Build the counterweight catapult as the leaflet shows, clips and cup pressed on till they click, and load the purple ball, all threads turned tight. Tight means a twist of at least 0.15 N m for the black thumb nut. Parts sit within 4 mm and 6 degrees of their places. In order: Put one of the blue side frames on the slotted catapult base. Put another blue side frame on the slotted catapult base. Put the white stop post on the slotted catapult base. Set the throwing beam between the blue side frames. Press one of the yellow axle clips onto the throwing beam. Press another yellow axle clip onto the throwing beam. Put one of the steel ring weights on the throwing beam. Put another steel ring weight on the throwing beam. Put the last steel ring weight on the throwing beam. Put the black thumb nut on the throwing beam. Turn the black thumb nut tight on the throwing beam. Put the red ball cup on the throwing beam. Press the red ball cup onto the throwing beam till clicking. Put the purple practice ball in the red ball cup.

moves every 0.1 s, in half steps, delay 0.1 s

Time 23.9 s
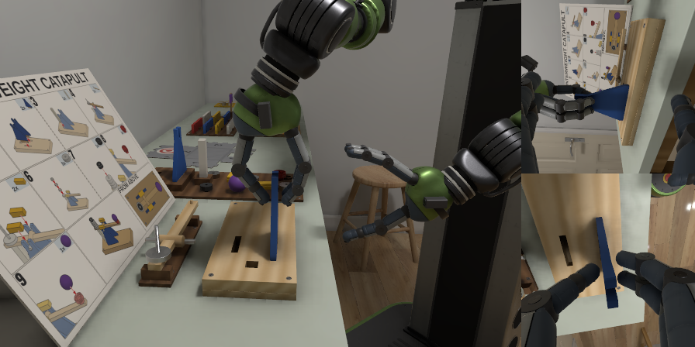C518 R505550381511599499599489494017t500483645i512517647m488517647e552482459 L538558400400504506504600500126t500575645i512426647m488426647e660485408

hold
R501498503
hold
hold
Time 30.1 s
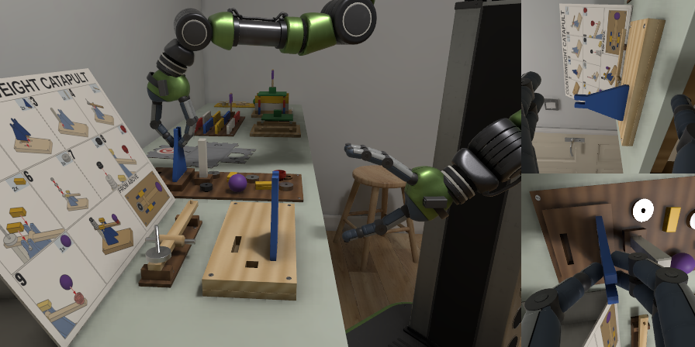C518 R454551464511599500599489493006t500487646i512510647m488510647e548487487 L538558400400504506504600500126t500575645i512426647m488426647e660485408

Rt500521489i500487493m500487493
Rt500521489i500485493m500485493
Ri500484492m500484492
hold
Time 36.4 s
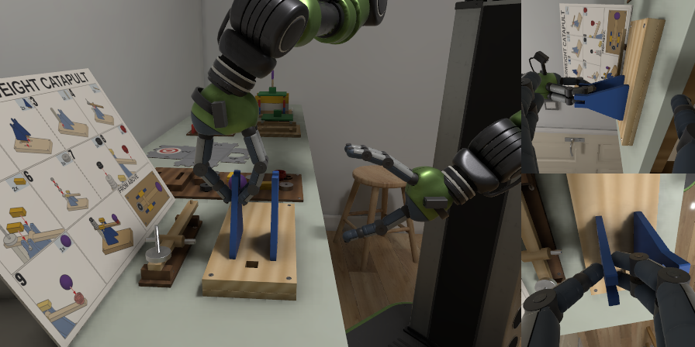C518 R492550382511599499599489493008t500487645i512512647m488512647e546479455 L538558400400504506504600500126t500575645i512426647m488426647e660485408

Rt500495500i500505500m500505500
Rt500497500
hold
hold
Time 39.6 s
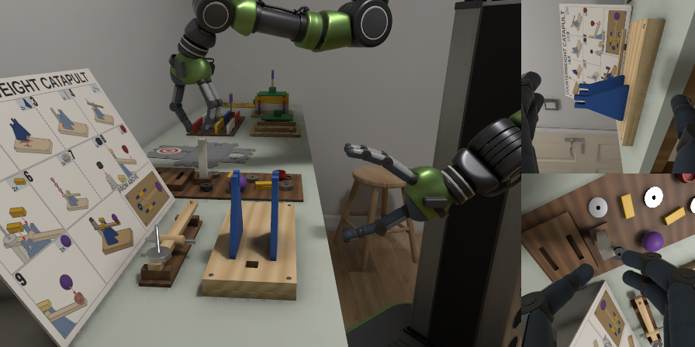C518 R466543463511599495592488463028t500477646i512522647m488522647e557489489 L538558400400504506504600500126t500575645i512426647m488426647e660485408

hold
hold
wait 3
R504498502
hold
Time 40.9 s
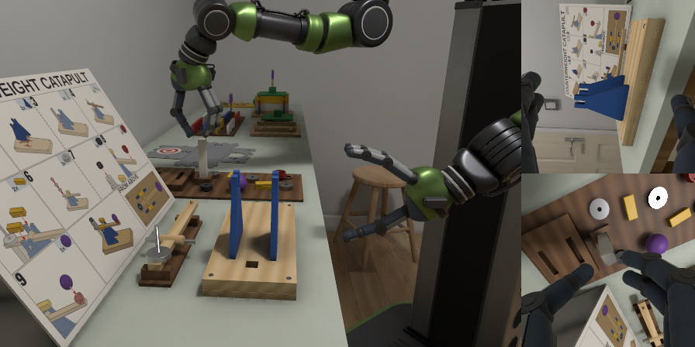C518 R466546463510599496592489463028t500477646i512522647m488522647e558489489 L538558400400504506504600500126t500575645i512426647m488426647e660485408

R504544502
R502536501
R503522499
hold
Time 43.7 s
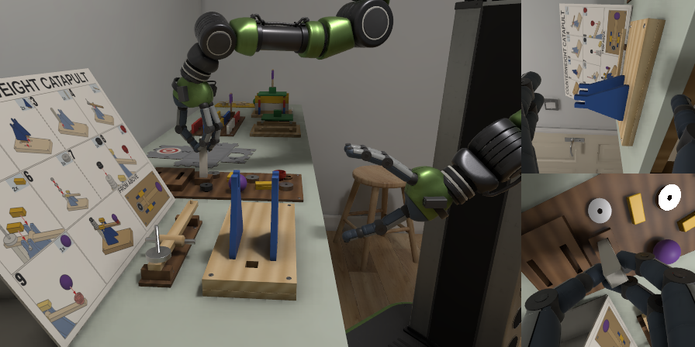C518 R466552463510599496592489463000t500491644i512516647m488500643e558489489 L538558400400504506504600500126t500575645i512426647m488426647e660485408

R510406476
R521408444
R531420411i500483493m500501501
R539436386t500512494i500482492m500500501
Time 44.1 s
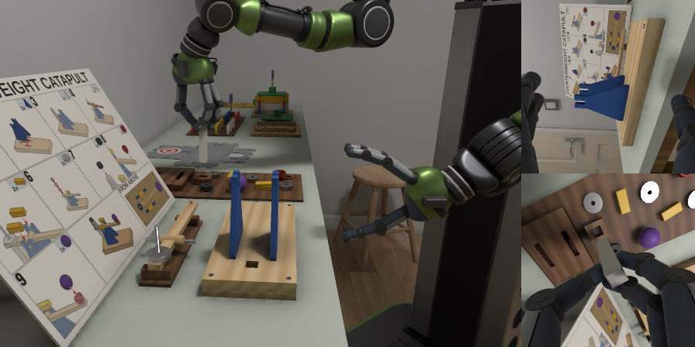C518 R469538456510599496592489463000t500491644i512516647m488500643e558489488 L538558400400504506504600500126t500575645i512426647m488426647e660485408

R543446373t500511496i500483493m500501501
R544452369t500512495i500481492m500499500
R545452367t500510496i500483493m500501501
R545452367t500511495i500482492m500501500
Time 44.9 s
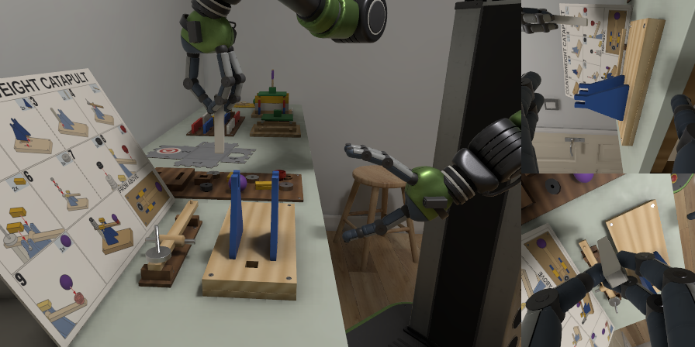C518 R482523415510599496592489463000t500491644i512516647m488501644e550486473 L538558400400504506504600500126t500575645i512426647m488426647e660485408

R543460366
R542466364
R540474363
R539484360
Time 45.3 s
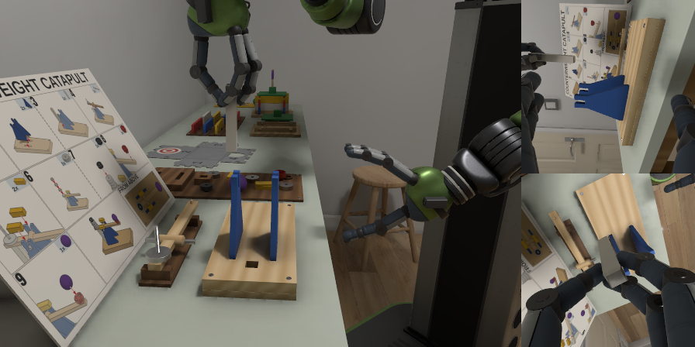C518 R489518393510599496592489463000t500491644i512516647m488501644e546481459 L538558400400504506504600500126t500575645i512426647m488426647e660485408

R538496362
R534524371t500511495i500481492m500501500
R529554389t500513494i500480491m500499499
R521592424t500515493i500478490m500498499
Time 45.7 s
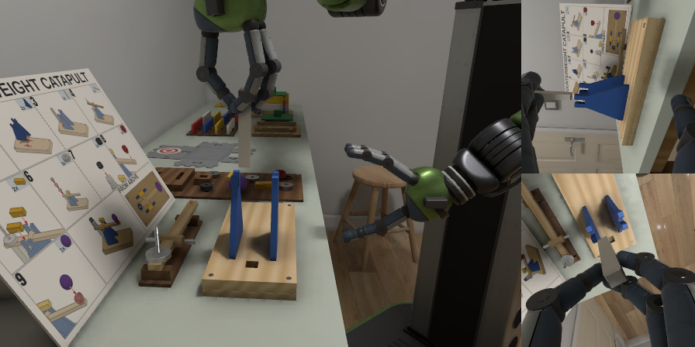C518 R495520372510599496592489463000t500491644i512516646m488501644e544473445 L538558400400504506504600500126t500575645i512426647m488426647e660485408

R512616455t500516492i500478489m500497498
R505622483i500476489m500496499
R503614497
R501590503
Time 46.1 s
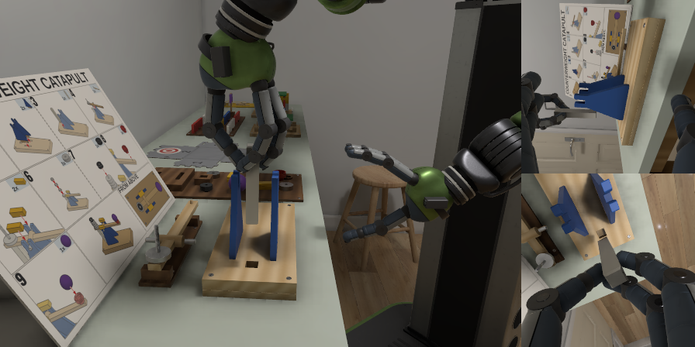C518 R496538366510599496592489463000t500491644i512516646m488500644e543470440 L538558400400504506504600500126t500575645i512426647m488426647e660485408

R500566504
R500538504
R501518503
hold
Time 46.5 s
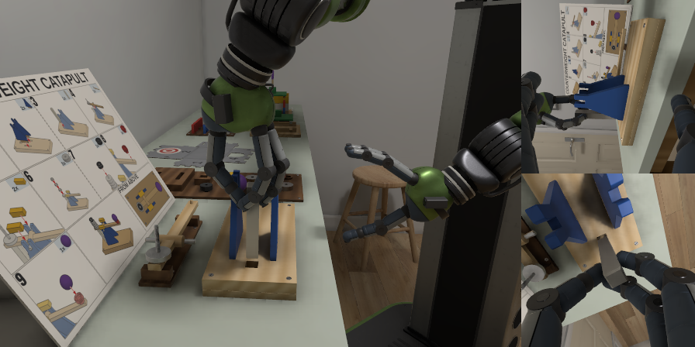C518 R496547367510599496592489463000t500491644i512516646m488500644e542469439 L538558400400504506504600500126t500575645i512426647m488426647e660485408

R501500503
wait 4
R498498504
hold
hold
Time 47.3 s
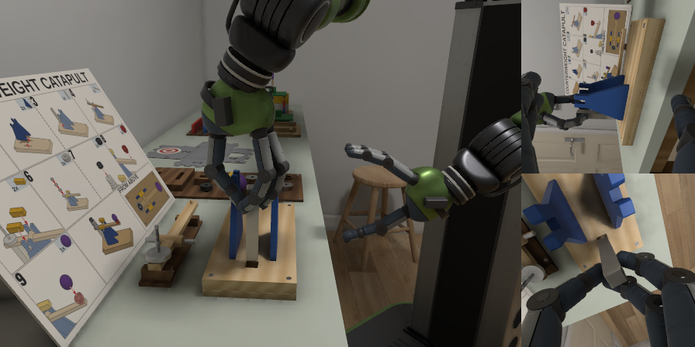C518 R496547367510599496592489463000t500491644i512516646m488500644e542469439 L538558400400504506504600500126t500575645i512426647m488426647e660485408

R500500504501506498500i500476488m500498499
R500500506499514497500
R498500506500518496500
R498502504499514497500
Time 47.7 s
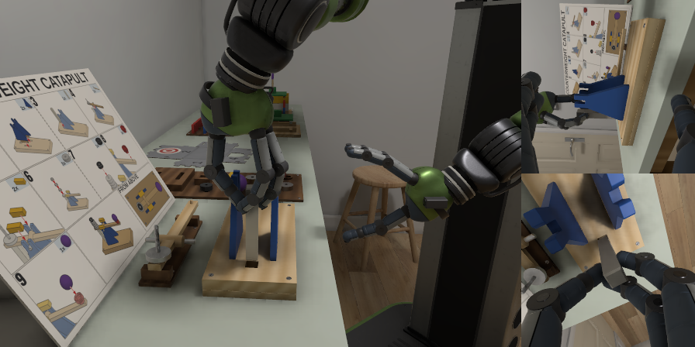C518 R496547367511599495590488458000t500491644i512516646m488500644e542468438 L538558400400504506504600500126t500575645i512426647m488426647e660485408

R499504502
R501510503
R501512503
R501514503
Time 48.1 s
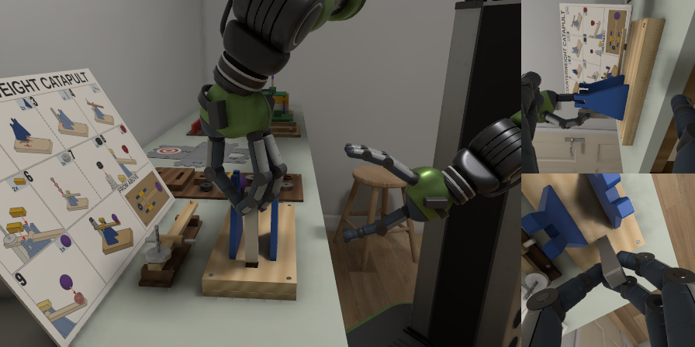C518 R496549367512599494589487456000t500491644i512516646m488500644e541467437 L538558400400504506504600500126t500575645i512426647m488426647e660485408

R500514504
R501514503
R501514503
R501514503
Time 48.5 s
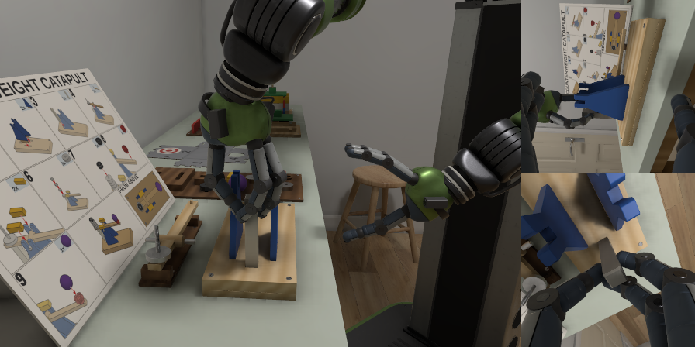C518 R496551367512599495589487456000t500491644i512516646m488500644e541466437 L538558400400504506504600500126t500575645i512426647m488426647e660485408

R501514503
R501512503i500475487m500499499
hold
hold
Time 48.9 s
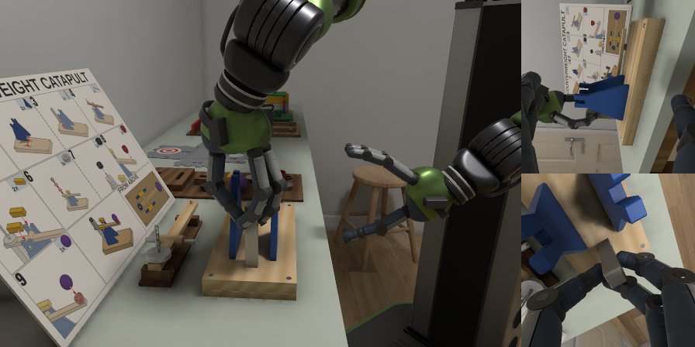C518 R496553367512599495589487456000t500491644i512516646m488501644e540465436 L538558400400504506504600500126t500575645i512426647m488426647e660485408

hold
hold
Rt500509496i500484493m500499500
Rt500502499i500497499m500499500
Rt500499500i500501500m500501500
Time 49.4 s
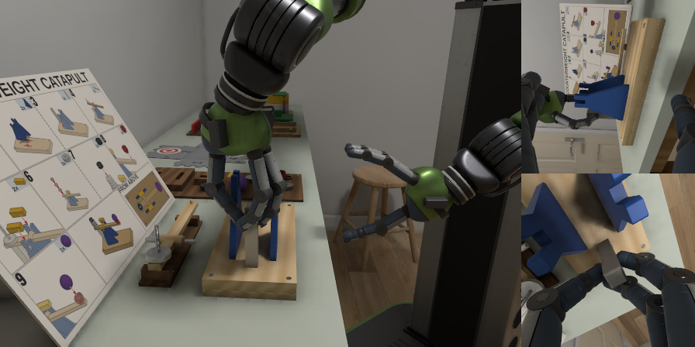C518 R496554367511599494589487456001t500491644i512517646m488501644e540465436 L538558400400504506504600500126t500575645i512426647m488426647e660485408

Rt500498500i500502500m500503500
Rt500497500i500503500m500505500
Rt500493500i500505500m500511501
Rt500489501i500508500m500517502
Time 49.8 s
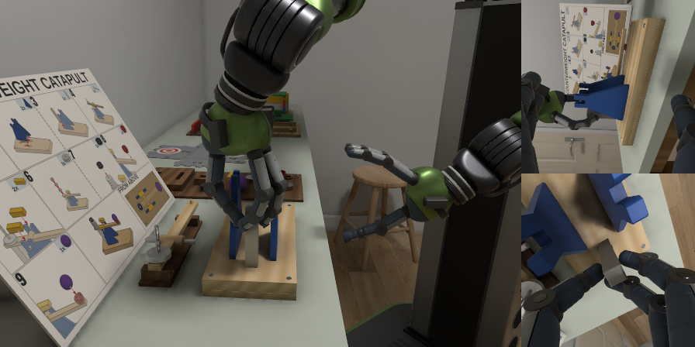C518 R496553367512599495589487456009t500487644i512521647m488506644e540465436 L538558400400504506504600500126t500575645i512426647m488426647e660485408

Ri500505500m500515502
Ri500500499
Ri500496500m500505501
hold
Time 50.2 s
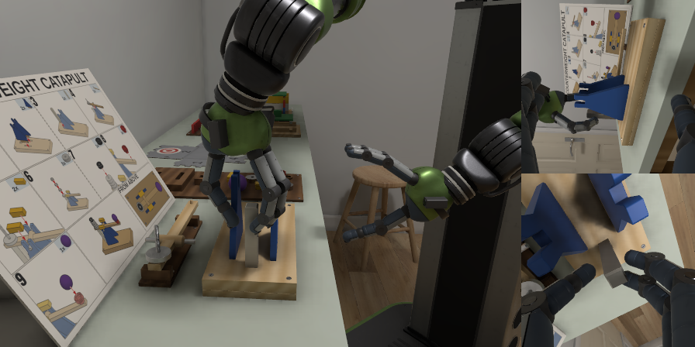C518 R496554367512599495589487456026t500478645i512524646m488520646e540465436 L538558400400504506504600500126t500575645i512426647m488426647e660485408

hold
Rt500499500i500499500
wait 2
R501480503
R501458503
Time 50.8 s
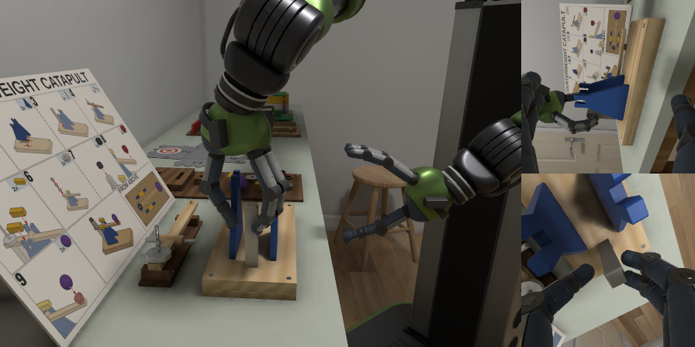C518 R496553367512599495589487456027t500477645i512521647m488521647e540466436 L538558400400504506504600500126t500575645i512426647m488426647e660485408

R501428503
R498406506500498500500t500498500i500503500m500503500
R483394519500490500500
R467396536500482500500i500502500
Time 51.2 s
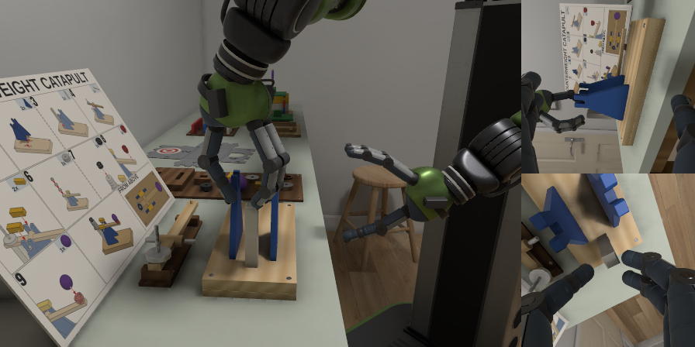C518 R495541368511599494589487457030t500476645i512523647m488523647e542470440 L538558400400504506504600500126t500575645i512426647m488426647e660485408

R446424556502470501500
R431458571501462503500
R420494581501456503500
R416520586501456503500
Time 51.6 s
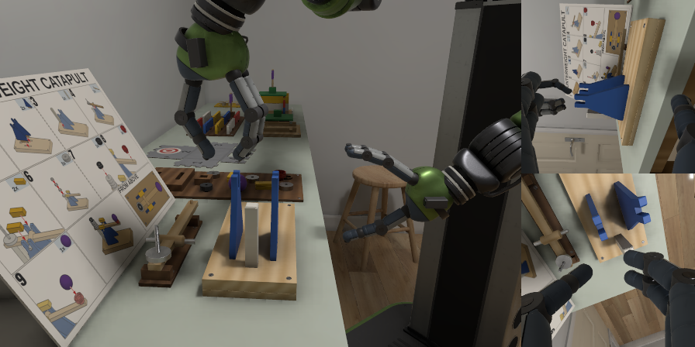C518 R485532377511599497596488473031t500475645i512524647m488524647e541474448 L538558400400504506504600500126t500575645i512426647m488426647e660485408

R417546584501462503500
R424570579501470503500
R435590568499480502500
R447604558
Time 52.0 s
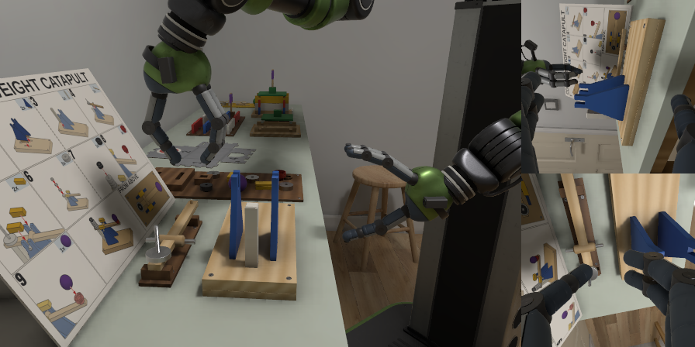C518 R473541389511599500599489491031t500475645i512524647m488524647e538477455 L538558400400504506504600500126t500575645i512426647m488426647e660485408

R463604543
R477596529
R488578519
R496558509
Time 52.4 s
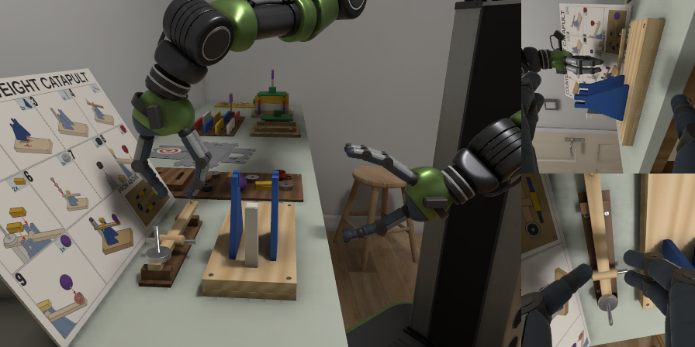C518 R467557395511599499599489493031t500475645i512524647m488524647e534476456 L538558400400504506504600500126t500575645i512426647m488426647e660485408

R500534506
hold
hold
hold
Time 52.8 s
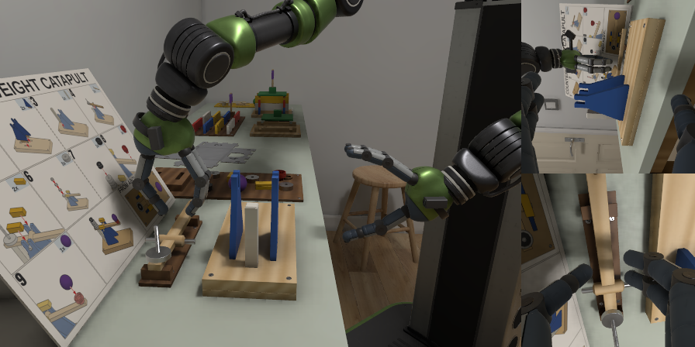C518 R467561395511599499599489493031t500475645i512524647m488524647e533475455 L538558400400504506504600500126t500575645i512426647m488426647e660485408

R502498501
hold
hold
hold
R501498498
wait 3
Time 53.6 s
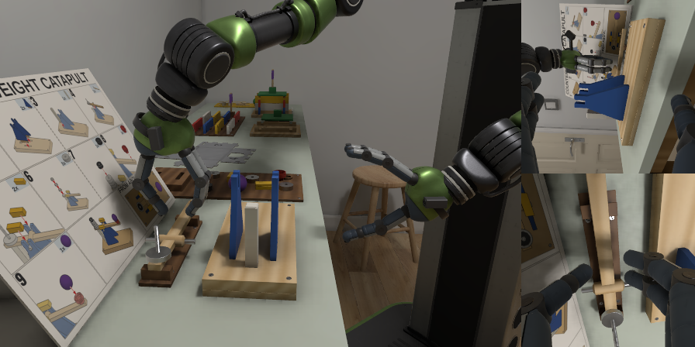C518 R467561395511599499599489493031t500475645i512524647m488524647e533475455 L538558400400504506504600500126t500575645i512426647m488426647e660485408

hold
R501518503
R501534503
R501546503
R502542501
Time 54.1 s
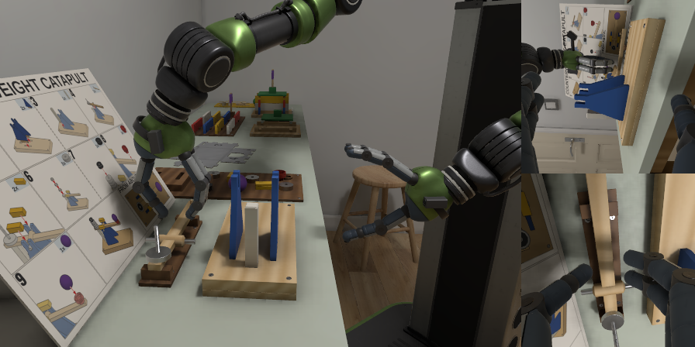C518 R467564395511599499599489493031t500475645i512524647m488524647e532473453 L538558400400504506504600500126t500575645i512426647m488426647e660485408

R502530501
hold
hold
Rt500504500i500496500m500496500
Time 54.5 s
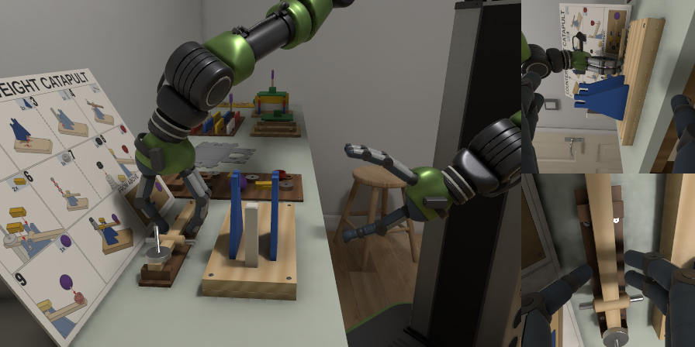C518 R467569395511599499599489493031t500475645i512524647m488524647e530471451 L538558400400504506504600500126t500575645i512426647m488426647e660485408

Rt500505500i500495500m500495500
Ri500495500m500495500
Rt500505500i500495500m500495500
Rt500505500i500495500m500495500
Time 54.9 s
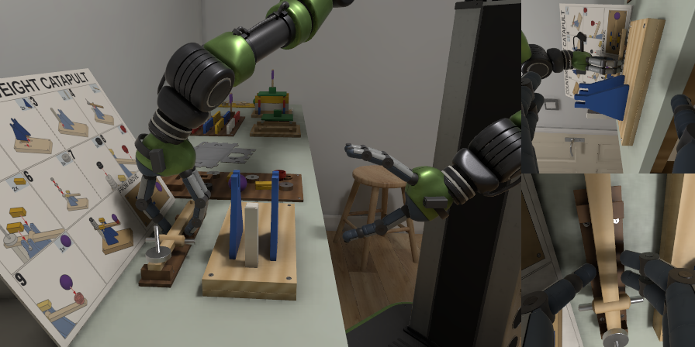C518 R467569395511599499599489493022t500480645i512519647m488519647e530471451 L538558400400504506504600500126t500575645i512426647m488426647e660485408

Ri500495500m500495500
Rt500505500i500495500m500495500
Rt500505498i500496498m500496498
Rt500517492i500487494m500488494
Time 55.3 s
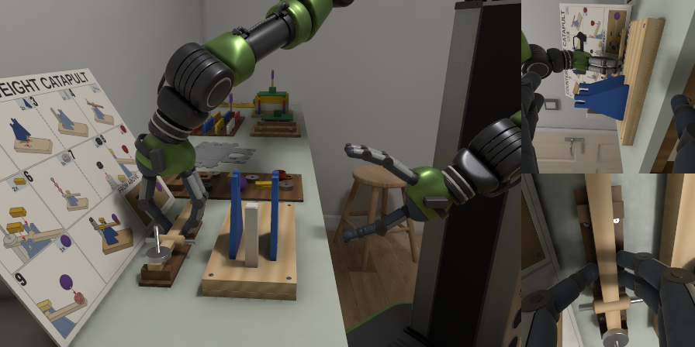C518 R467569395511599499599489493015t500483646i512515647m488515647e530471451 L538558400400504506504600500126t500575645i512426647m488426647e660485408

Rt500527485i500479490m500479490
Rt500529483i500477489m500477489
Rt500527484
Rt500526485i500476489
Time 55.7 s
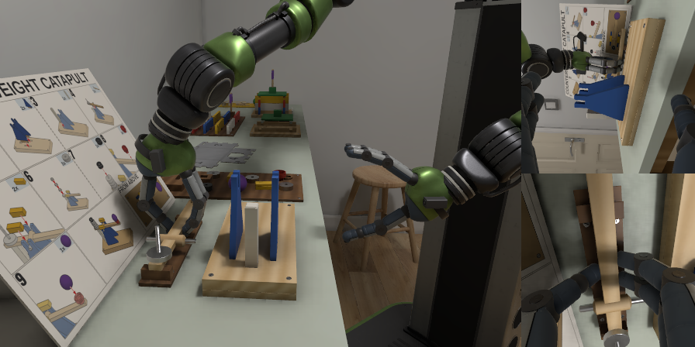C518 R467569395511599499599489493011t500486644i512515646m488515646e530471451 L538558400400504506504600500126t500575645i512426647m488426647e660485408

Rm500476489
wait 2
R500478500
R500456500
R502426501
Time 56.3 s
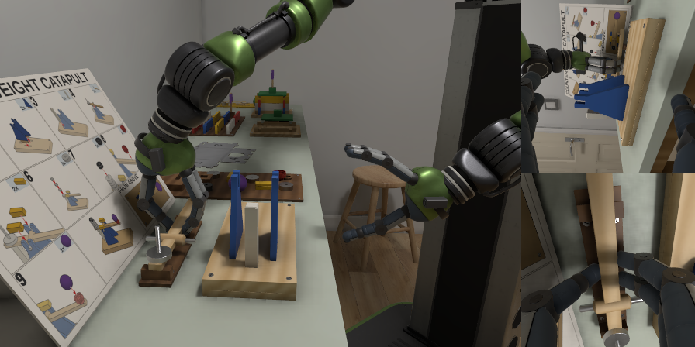C518 R467567395511599499599489493011t500486644i512515646m488515646e531472452 L538558400400504506504600500126t500575645i512426647m488426647e660485408

R501400503
R503380503
R504366502
R515364500500500500500
